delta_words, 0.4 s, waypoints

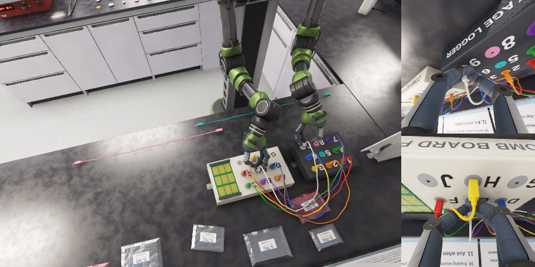R 178 846 341, 15 81 -56, 94 6 33, 0, tips 0 -6 142, 12 3 143, -12 17 147. L 399 846 444, -10 85 -52, 86 -19 -48, 0, tips 0 7 143, 12 2 144, -12 -17 147. Base. Camera 920, -5 86 51, 100 6 0

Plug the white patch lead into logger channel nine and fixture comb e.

R up 3 tipleft 2 open 27t500479504i500514503m500502499 L left 2 up 3 tipleft 1 open 19t500511502i500482502m500494500 B500500500
